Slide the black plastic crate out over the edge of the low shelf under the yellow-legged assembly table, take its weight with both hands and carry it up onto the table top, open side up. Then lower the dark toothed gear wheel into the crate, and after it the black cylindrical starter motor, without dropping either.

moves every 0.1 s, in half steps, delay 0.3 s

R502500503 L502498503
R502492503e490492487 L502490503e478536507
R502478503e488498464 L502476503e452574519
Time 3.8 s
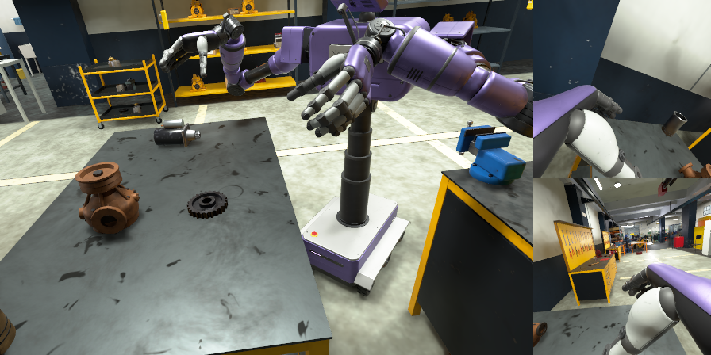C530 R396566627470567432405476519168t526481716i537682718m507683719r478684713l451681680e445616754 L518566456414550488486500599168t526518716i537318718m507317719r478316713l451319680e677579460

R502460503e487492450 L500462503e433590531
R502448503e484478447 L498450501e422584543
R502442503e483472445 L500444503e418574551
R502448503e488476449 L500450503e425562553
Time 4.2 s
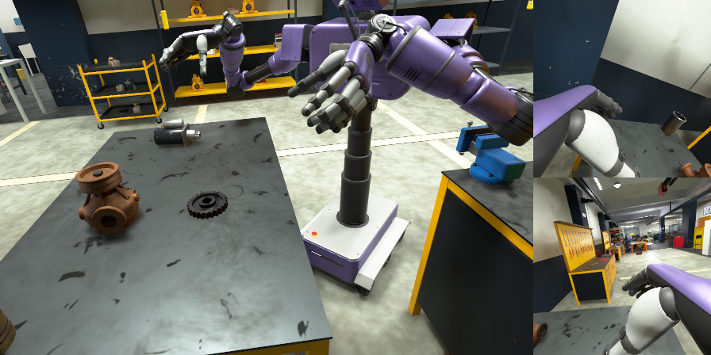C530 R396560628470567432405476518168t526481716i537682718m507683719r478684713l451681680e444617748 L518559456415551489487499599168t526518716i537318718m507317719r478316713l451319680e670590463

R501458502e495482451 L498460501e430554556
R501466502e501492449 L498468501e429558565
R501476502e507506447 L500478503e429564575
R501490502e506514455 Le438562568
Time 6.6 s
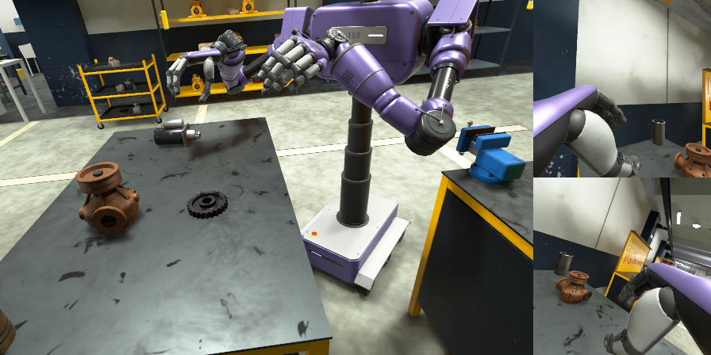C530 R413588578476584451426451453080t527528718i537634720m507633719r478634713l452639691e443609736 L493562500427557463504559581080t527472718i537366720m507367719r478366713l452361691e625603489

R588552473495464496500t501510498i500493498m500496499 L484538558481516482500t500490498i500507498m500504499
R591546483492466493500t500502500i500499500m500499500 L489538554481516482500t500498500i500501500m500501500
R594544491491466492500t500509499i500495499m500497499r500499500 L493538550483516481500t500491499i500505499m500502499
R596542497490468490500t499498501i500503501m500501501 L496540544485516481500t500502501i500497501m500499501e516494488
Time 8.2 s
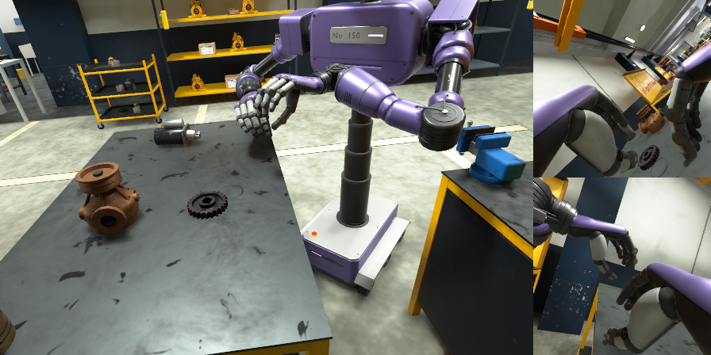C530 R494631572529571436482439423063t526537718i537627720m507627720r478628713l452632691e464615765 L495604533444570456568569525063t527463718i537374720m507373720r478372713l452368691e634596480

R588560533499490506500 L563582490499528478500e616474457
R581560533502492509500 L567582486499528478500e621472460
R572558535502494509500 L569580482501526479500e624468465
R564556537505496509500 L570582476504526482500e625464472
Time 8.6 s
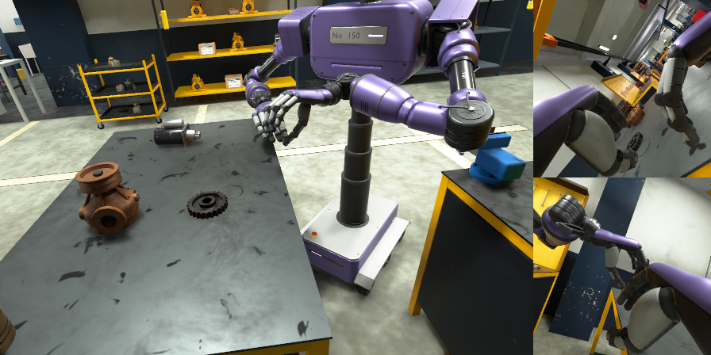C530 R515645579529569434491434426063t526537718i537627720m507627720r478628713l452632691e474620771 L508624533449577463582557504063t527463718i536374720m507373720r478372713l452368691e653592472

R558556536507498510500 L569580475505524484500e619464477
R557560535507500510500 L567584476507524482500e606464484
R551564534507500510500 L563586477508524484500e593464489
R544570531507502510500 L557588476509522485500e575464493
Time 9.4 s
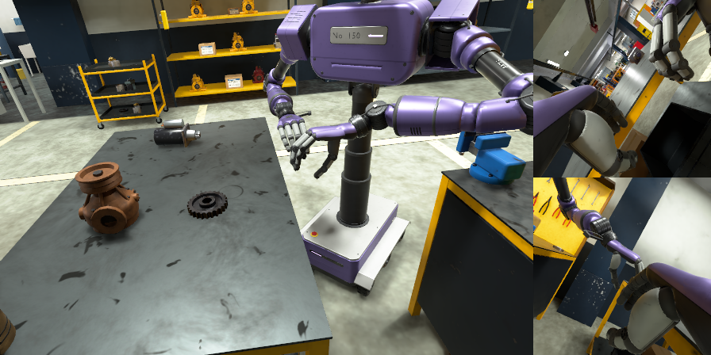C530 R535671592516576437500436423063t526537718i537627720m507627720r478628713l452632691e507629785 L533660526457588482589538473063t527463718i536374720m507373720r478372713l452368691e694580465

R501598514515512503500 L513600487516512488500
R490602507517512502500 L500600493517508489500
R478602501518514504500 L488598497517504489500
R469598499518516504500 L476594501517500489500
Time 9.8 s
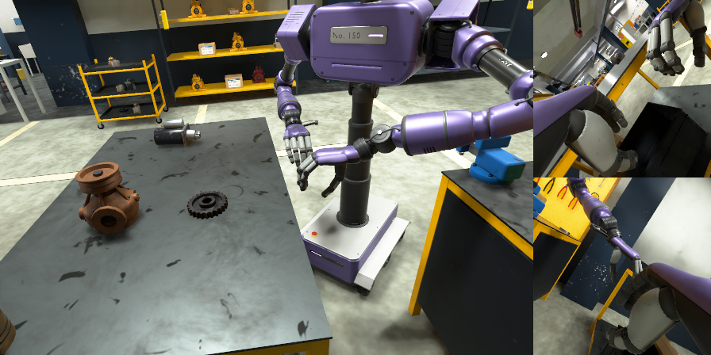C530 R537695596508583445496445417063t526537718i537627720m507627720r478628713l452632691e525633786 L538686524464593497587533464063t527463718i536374720m507373720r478372713l452368691e695579465

R465594497515516503500 L464588505517496489500
R460592498515514503500 L450586511517492489500
R458588497514514505500 L440584514517488489500
R456578499512512506500 L432580517515486491500
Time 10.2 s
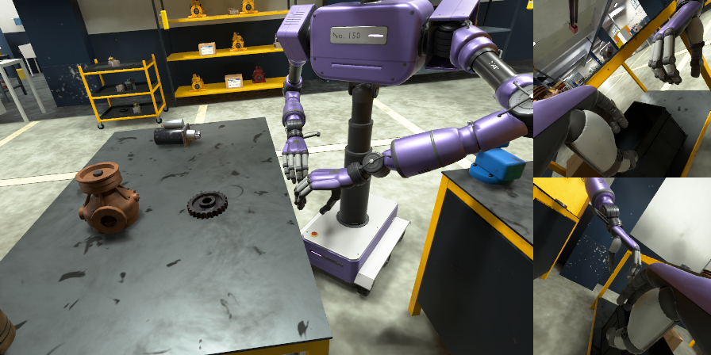C530 R531714596502588453488453412063t526537718i537627720m507627720r478628713l452632691e538641780 L534705525470595510589531466063t527463718i536373720m507373720r478372713l452368691e681584466

R457568500510510507500 L423572518514484492500
R457562500509510505500 L417566521514480492500
R456556501508508504500 L414562523511478491500
R457548503508506504500 L411556525511478491500
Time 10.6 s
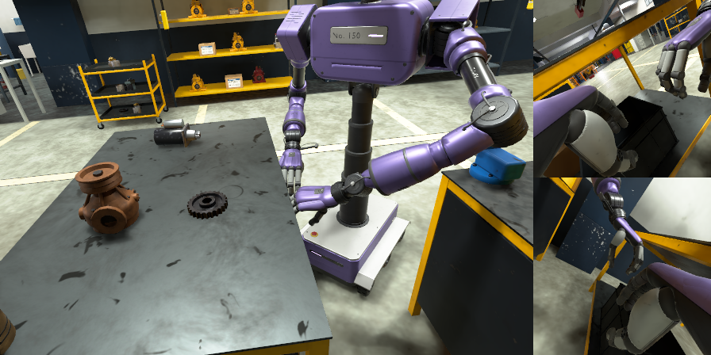C530 R520735596496592462482462409063t526537718i537627720m507627720r478628713l452632691e544648772 L518725529478595524594527479063t527463718i536373720m507373720r478372713l452368691e659592471

R457542503506504505500 L408550528510476493500
R458538502505504504500 L405548528510474493500
R462534504505504504500 L412544527507476492500
R467526503 L421534525505478494500
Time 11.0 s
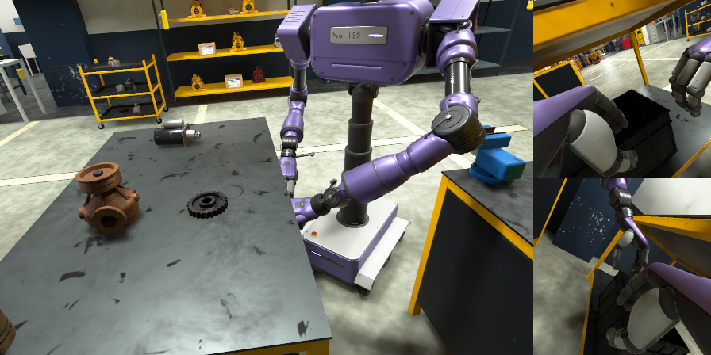C530 R511744596493594467479466408063t526537718i537627720m507627720r478628713l452632691e543652766 L501737534483593532598520493063t527463718i536373720m507373720r478372713l452368691e637600481

R477518503 L439520522502482496500
R490506503501500502500 L469506512497488500500
R498498501
hold
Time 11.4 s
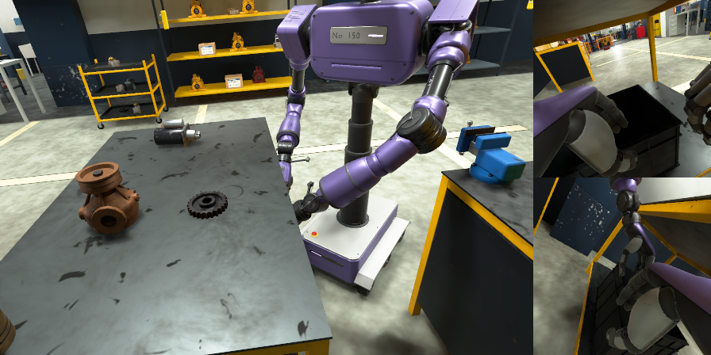C530 R503751596492595469478468408063t526537718i537627720m507627720r478628713l452632691e539653764 L484746540486592538599512508063t527463718i536373720m507373720r478372713l452368691e617603493

hold
L501500504
L504502505
L503518508
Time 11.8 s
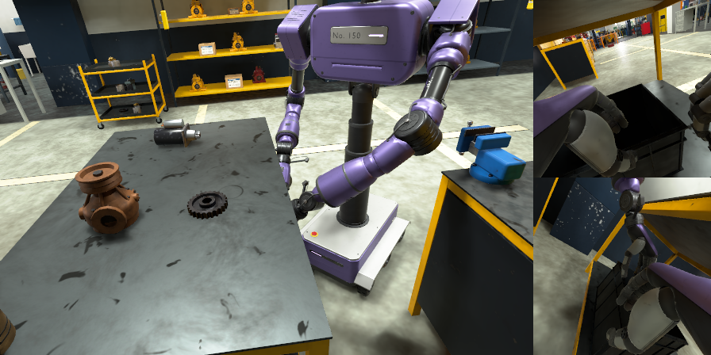C530 R503751596491595470478469408063t526537718i537627720m507627720r478628713l452632691e539653763 L484745539485592535599513509063t527463718i536373720m507373720r478372713l452368691e620606493

L501540512
L501554514
L499552511
L502546509
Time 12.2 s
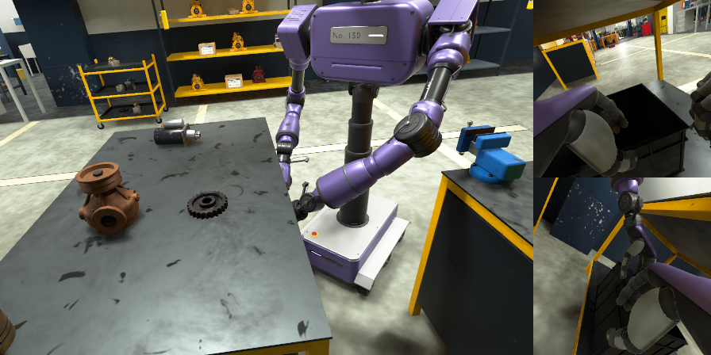C530 R503751596491595470478468408063t526537718i537627720m507627720r478628713l452632691e539653763 L483750540484592536599513509063t527463718i536373720m507373720r478372713l452368691e619609496

L502540509t500498500i500503500m500503500r500502500l500501500
L500536507t500496499m500502499l500503500
L500532507t500499500m500502500l500501500
L501526504t499496500i500504500m500505500r500505500l500504500
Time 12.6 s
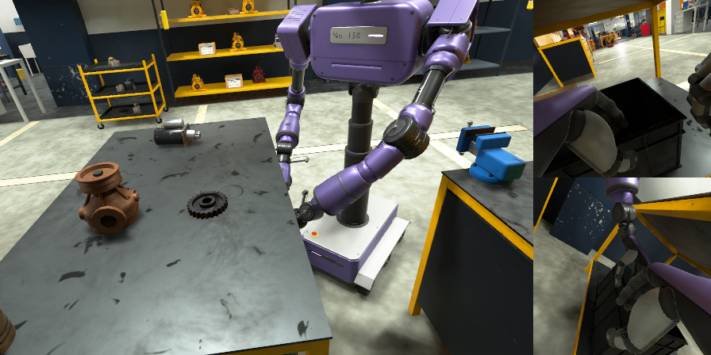C530 R503751596491595470478468408063t526537718i537627720m507627720r478628713l452632691e540653763 L483761542484592537599513509062t527463718i536374720m507374720r478373713l452369691e614615504

L504520505l500504500e483524541
L505512504t500496500
Lt501494499i500504499m500502499l500503500
Lt500500501i500501500m499500500l500501500
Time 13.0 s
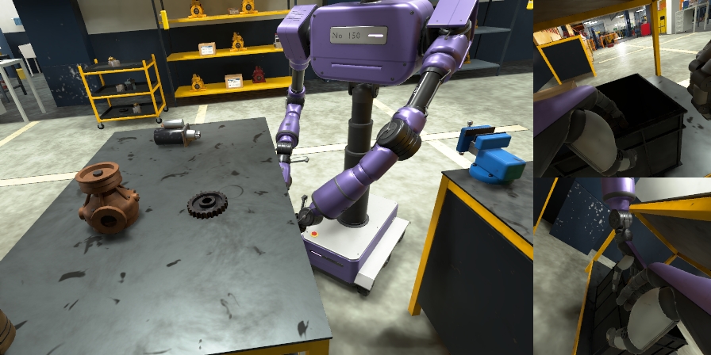C530 R503751596491595470478468408063t526537718i537627720m507627720r478628713l452632691e540653763 L483768542485592536599513509052t526458717i536379720m507380719r478378713l452374691e612620510

Lt500497500i500503500m500502500r500506500l500507500
Lt500501500i500500501m500501500r500501500l500502500
Lt500495500i500505500m500505500r500505500l500505500
Li500505500m500505500r500505500l500505500
